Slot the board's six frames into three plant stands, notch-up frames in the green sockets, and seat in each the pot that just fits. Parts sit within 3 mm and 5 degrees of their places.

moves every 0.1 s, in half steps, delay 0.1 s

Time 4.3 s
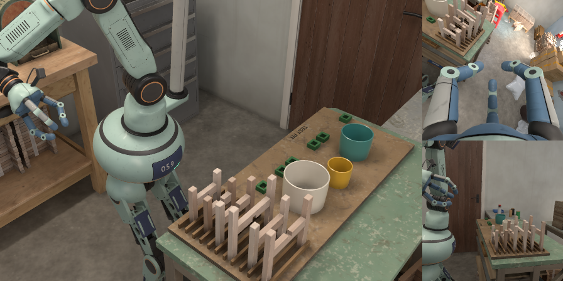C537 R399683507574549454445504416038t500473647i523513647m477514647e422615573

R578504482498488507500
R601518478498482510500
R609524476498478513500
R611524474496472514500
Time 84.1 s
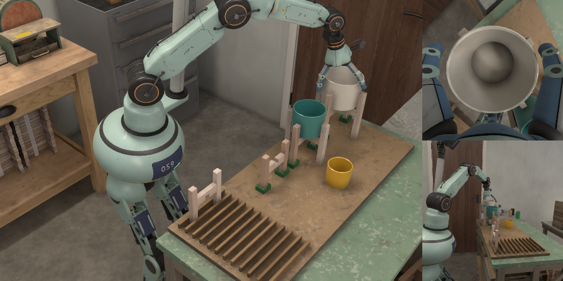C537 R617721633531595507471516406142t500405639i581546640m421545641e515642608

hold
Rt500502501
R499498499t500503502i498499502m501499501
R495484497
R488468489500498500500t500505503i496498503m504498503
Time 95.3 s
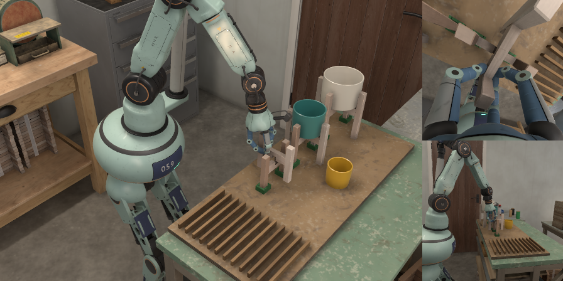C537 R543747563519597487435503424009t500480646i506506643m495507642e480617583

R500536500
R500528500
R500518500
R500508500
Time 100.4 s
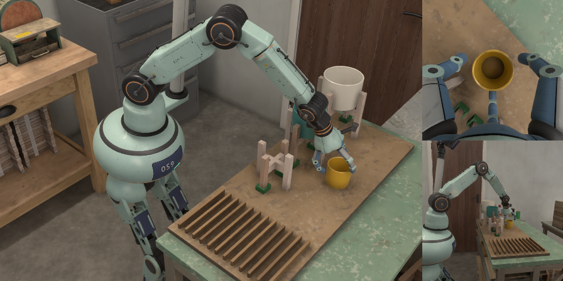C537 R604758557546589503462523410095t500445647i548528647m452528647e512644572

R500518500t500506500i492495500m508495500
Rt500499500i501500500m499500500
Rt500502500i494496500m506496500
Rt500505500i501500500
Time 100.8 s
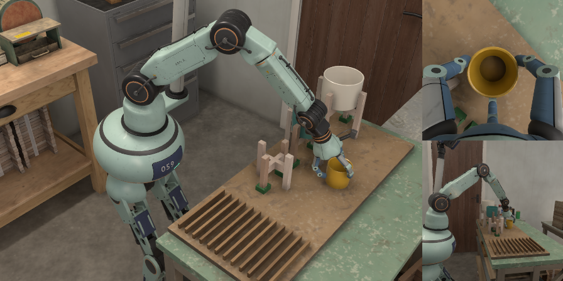C537 R604761557546589503462523410083t500449647i543525647m458524647e513646572

Rt500511500m504498500
Rt500504499i493496499m506497499
R500500500t500513498i478488496m519489496
Rt500522495i466480490m530481490
Rt500525494i465480488m533481488
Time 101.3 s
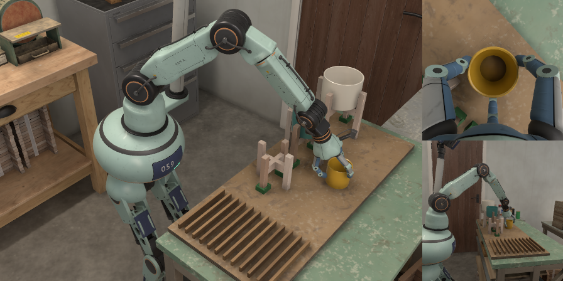C537 R604761557546589503462523410079t500452647i542524647m460523646e513646572

R500498500
R500484500i467482489
R500470500
R500464500
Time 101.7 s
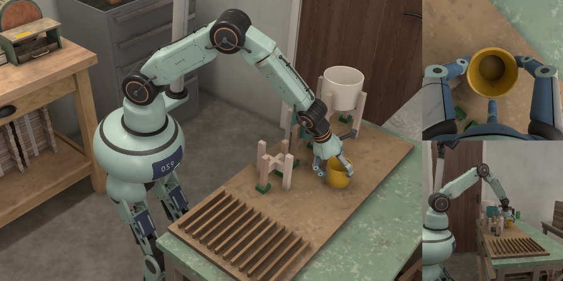C537 R604759557546589503462523410077t500453646i540524646m460523646e512644572

R500466500
R500478500
hold
hold
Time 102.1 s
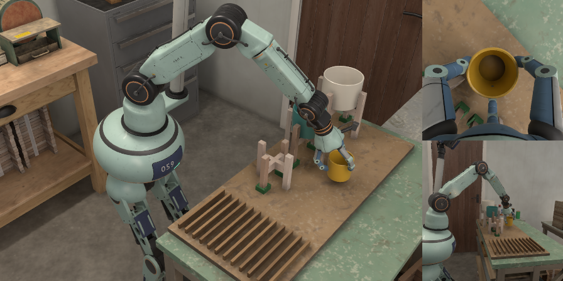C537 R604753557546589503462523410077t500454646i540524646m460523646e510642573

hold
R497480500
R492458499499498501500
R474432501499496501500
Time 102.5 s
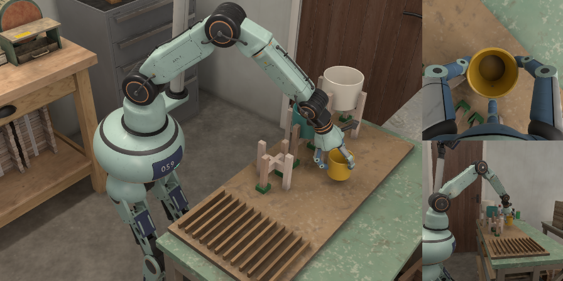C537 R604749557546589503462522410077t500454646i540524646m460523646e508639574

R454416503500496503500
R431414500500494503500
R415426500499492501500
R401438502497492503500
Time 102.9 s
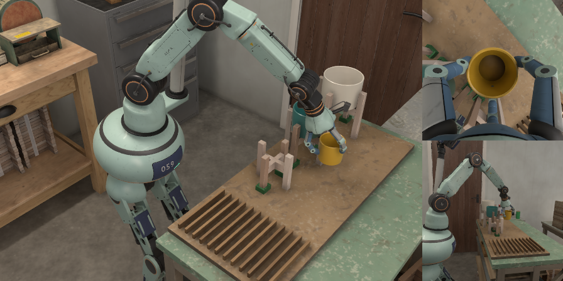C537 R590732557545589504466521408077t500454646i540524646m460523646e493626576

R394448503498492504500
R389454502498494504500
R391458500498494504500
R395462502498494504500
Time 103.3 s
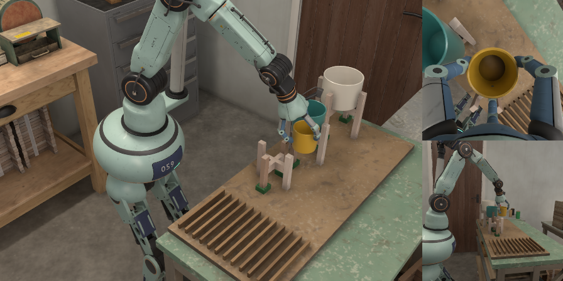C537 R567722557543590504470519406077t500454646i540524646m460523646e473615582

R406470503500494503500
R432488501500496503500
R457506500
R480522499
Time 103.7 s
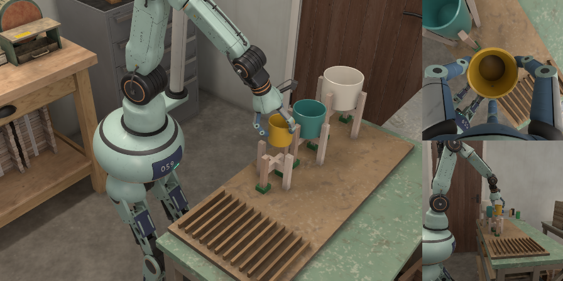C537 R551719558542591505473518406077t500454646i540524646m460523646e461611586

R494528500
R500524500
R500512500
R500504500m533483488
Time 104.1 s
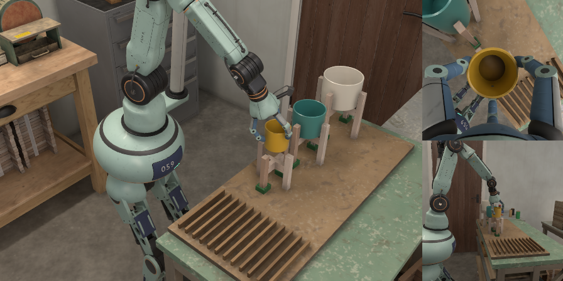C537 R551724558541591505473518406077t500454646i540524646m460523646e464612585

hold
R500500500
hold
R500502500
R499512499
R497526500500498500500
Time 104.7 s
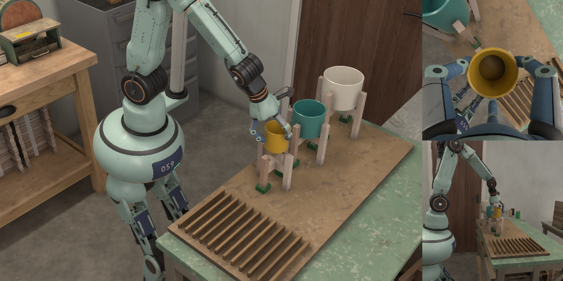C537 R551724558541591505473518406077t500454646i540524646m461523646e465612584

R499538501
R500544500
R500540500
R500534500
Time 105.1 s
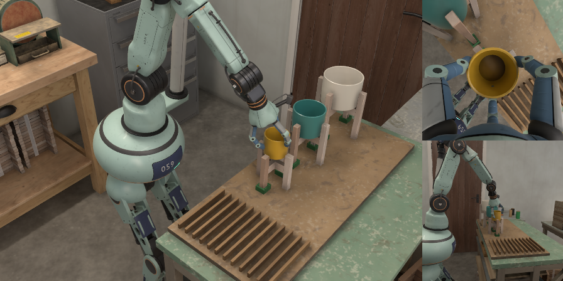C537 R551733557541591506473518405077t500454646i540524646m461523646e470614581

R499524501
R499514501
R499506499
hold
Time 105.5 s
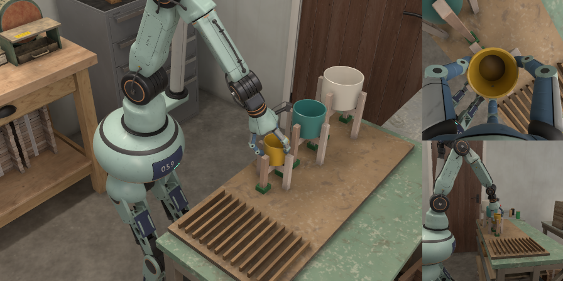C537 R550737558541591505473518405077t500454646i541523646m461523646e472615580

hold
Rt500518496i474486493m525487493
R500502500t500506499i491495499m509495499
Rt500499500i501500500m499500500
Rt500497500i502502500m497502500
Rt500496500i504503500m496503500
Rt500489500i509506500m489506500
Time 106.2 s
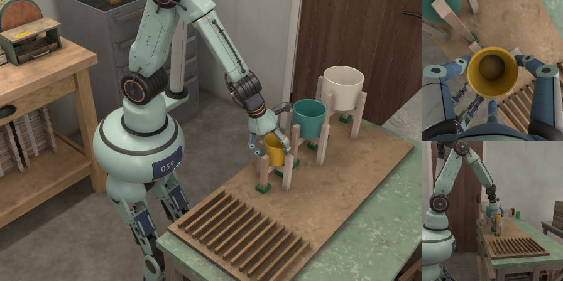C537 R550738557541591506473518405082t500450646i543525646m459524646e472615580

Rt500491500i508505500m491505500
Rt500495500i505503500m494503500
Ri501500500
hold
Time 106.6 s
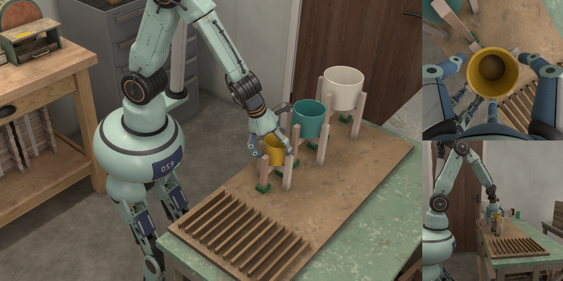C537 R550738557541591506473518405101t500442646i551529647m450529647e473615580

R500496500
R500480500
R499458501
R493438504
R483428507
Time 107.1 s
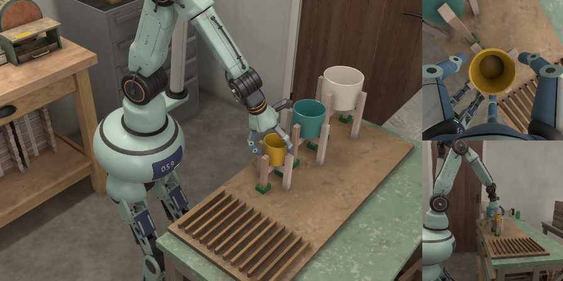C537 R550731558541591506473518405101t500442646i551529647m450529647e467613583

R452430518
R425442529
R409460535
R411476536
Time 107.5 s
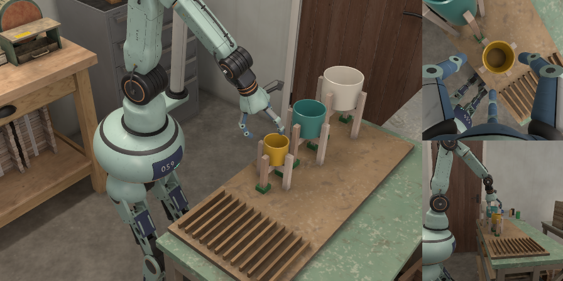C537 R539717562542591505473518405101t500442646i551529647m450529647e447609594

R430488527
R455496518
R478500509
hold
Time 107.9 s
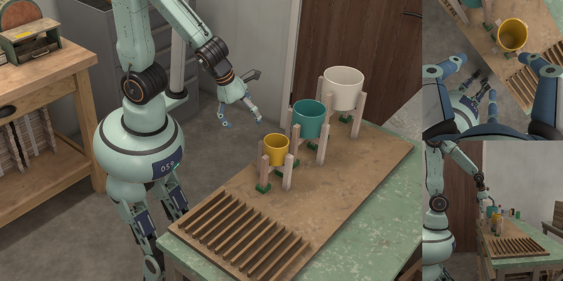C537 R525715567542591505473518405101t500442646i551529647m450529647e436609601

hold
hold
hold
hold
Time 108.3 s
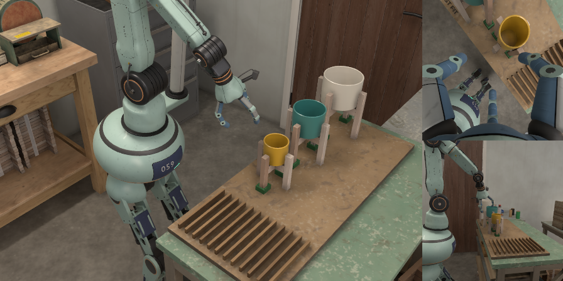C537 R525715567541591506473518405101t500442646i551529647m450529647e437609601

hold
hold
hold
hold
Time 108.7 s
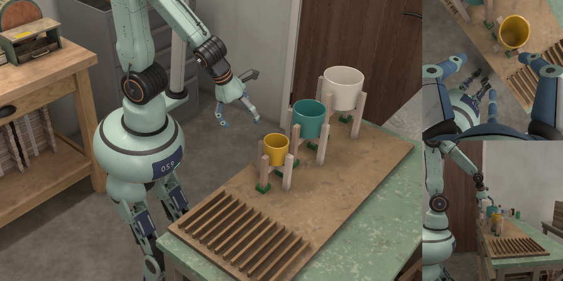C537 R525715567541591506473518405101t500442646i551529647m450529647e437609601

hold
hold
hold
hold
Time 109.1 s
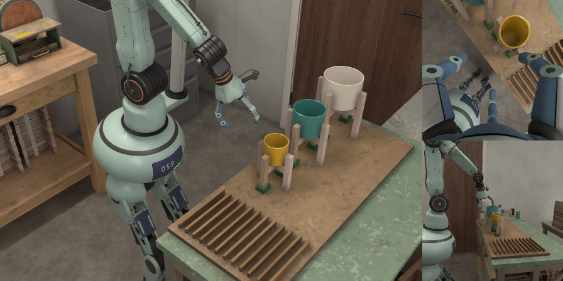C537 R525715567541591506473518405101t500442646i551529647m450529647e437609601

done
